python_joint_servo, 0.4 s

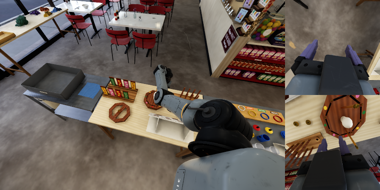R joints 35 26 72 50 80 -64 118, 262 -718 187, 0 0 -100, 100 2 0, 40. L joints -27 16 -20 135 -4 -95 29, 276 168 260, 18 0 -98, 0 -100 0, 94. Torso joints 669. Base. Head -66 55. Camera 189 -66 992, 24 -52 -82, -91 -41 0
right.servo_j([0.611, 0.461, 1.255, 0.865, 1.391, -1.113, 2.065])
right.gripper.move(0.040)
left.servo_j([-0.466, 0.272, -0.348, 2.357, -0.073, -1.662, 0.512])
left.gripper.move(0.094)
torso.move(0.669)
base.move(0.000, 0.000, 0.000)
head.move(-1.149, 0.958)

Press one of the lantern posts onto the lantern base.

right.servo_j([0.463, 0.531, 1.254, 0.869, 1.347, -1.274, 1.781])
left.servo_j([-0.466, 0.274, -0.349, 2.358, -0.073, -1.662, 0.514])
